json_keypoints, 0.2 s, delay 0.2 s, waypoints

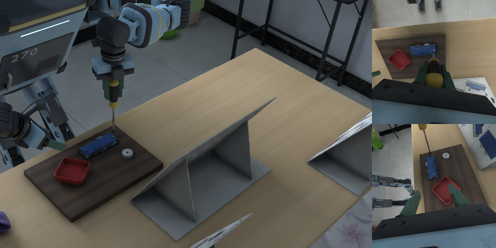R 455 -176 926, -1 70 -71, 100 1 0, 70. L 454 38 988, 0 -1 -100, 30 95 -1, 29. Base. Camera 1439 -730 1895, -52 58 -63, 70 71 8
{"right": {"points": [455.6, -259.8, 1012.1, 409.8, -176.3, 926.4, 499.4, -175.2, 926.5]}, "left": {"points": [453.8, 39.5, 1108.4, 461.3, 61.6, 988.2, 446.4, 14.9, 988.7]}, "base": [0.0, 0.0, 0.000]}

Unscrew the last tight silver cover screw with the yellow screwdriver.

{"right": {"points": [454.3, -259.2, 1012.0, 409.6, -175.8, 925.7, 499.2, -175.4, 926.1]}, "left": {"points": [452.8, 38.0, 1108.1, 455.9, 46.2, 988.0, 449.9, 27.2, 988.2]}, "base": [0.2, -0.3, 0.000]}
